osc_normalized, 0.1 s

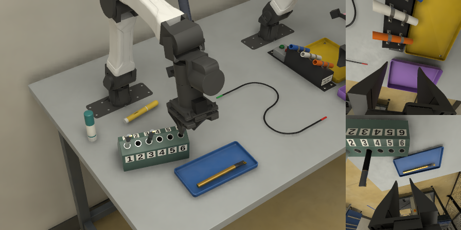R 394 -296 143, 24 -2 -97, 12 99 1, 30. L 397 292 102, -9 -6 -99, 0 100 -6, 75. Camera 1081 -802 959, -61 42 -67, 57 82 -1

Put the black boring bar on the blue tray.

[-0.081, -0.029, 0.029, -0.015, -0.103, -0.043, 0.19, 0.000, 0.000, 0.000, 0.000, 0.000, 0.000, -1.00]
